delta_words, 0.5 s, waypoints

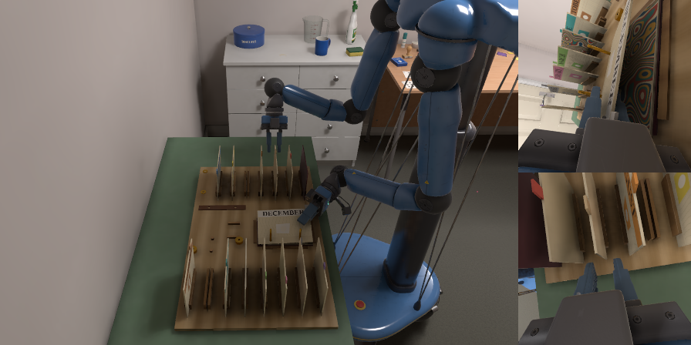R 56 873 1248, 0 85 -53, -100 -1 -1, 26. L 137 922 918, -63 23 -74, -1 95 31, 15. Base. Camera 973, 0 62 79, 100 0 0

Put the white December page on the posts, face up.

L right 46 away 12 ccw 3 B500500500
